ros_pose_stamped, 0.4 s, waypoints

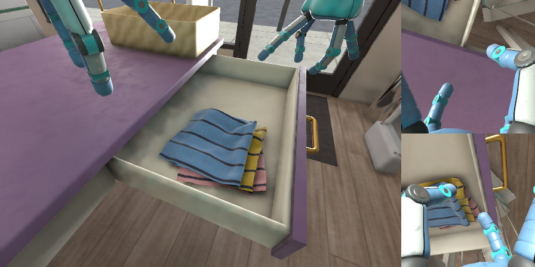R 470 -269 876, -2 4 -100, -100 2 2, 40, tips 0 -27 123, 96 0 109, 0 27 123, -96 0 108. L 343 77 942, 1 0 -100, -85 -53 -1, 60, tips 0 37 123, 96 0 108, 0 -37 123, -93 0 111. Base. Head -8 45. Camera 158 -11 1020, 70 -10 -71, -14 -99 0
right_pose: {position: {x: 0.4702, y: -0.2686, z: 0.8759}, orientation: {x: -0.701, y: 0.713, z: 0.020, w: 0.005}}
right_gripper: {position: 0.0399}
right_thumb: {thumb_x: 0.0000, thumb_y: -0.0267, thumb_z: 0.1232}
right_index: {index_x: 0.0962, index_y: 0.0000, index_z: 0.1085}
right_middle: {middle_x: 0.0000, middle_y: 0.0266, middle_z: 0.1231}
right_ring: {ring_x: -0.0958, ring_y: 0.0000, ring_z: 0.1085}
left_pose: {position: {x: 0.3431, y: 0.0768, z: 0.9420}, orientation: {x: -0.875, y: 0.484, z: -0.004, w: 0.005}}
left_gripper: {position: 0.0601}
left_thumb: {thumb_x: 0.0000, thumb_y: 0.0367, thumb_z: 0.1232}
left_index: {index_x: 0.0963, index_y: 0.0000, index_z: 0.1081}
left_middle: {middle_x: 0.0000, middle_y: -0.0369, middle_z: 0.1231}
left_ring: {ring_x: -0.0931, ring_y: 0.0000, ring_z: 0.1113}
base: {forward: 0.0000, left: 0.0000, turn_left: 0.000}
head: {pan: -0.140, tilt: 0.785}

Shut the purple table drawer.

right_pose: {position: {x: 0.4544, y: -0.2921, z: 0.8760}, orientation: {x: -0.583, y: 0.811, z: 0.034, w: 0.031}}
right_gripper: {position: 0.0397}
right_thumb: {thumb_x: 0.0000, thumb_y: -0.0268, thumb_z: 0.1232}
right_index: {index_x: 0.0963, index_y: 0.0000, index_z: 0.1085}
right_middle: {middle_x: 0.0000, middle_y: 0.0265, middle_z: 0.1231}
right_ring: {ring_x: -0.0959, ring_y: 0.0000, ring_z: 0.1084}
left_pose: {position: {x: 0.3564, y: 0.1319, z: 0.9595}, orientation: {x: -0.859, y: 0.512, z: -0.003, w: 0.007}}
left_gripper: {position: 0.0600}
left_thumb: {thumb_x: 0.0000, thumb_y: 0.0363, thumb_z: 0.1232}
left_index: {index_x: 0.0963, index_y: 0.0000, index_z: 0.1080}
left_middle: {middle_x: 0.0000, middle_y: -0.0370, middle_z: 0.1230}
left_ring: {ring_x: -0.0949, ring_y: 0.0000, ring_z: 0.1095}
base: {forward: -0.0001, left: 0.0000, turn_left: 0.000}
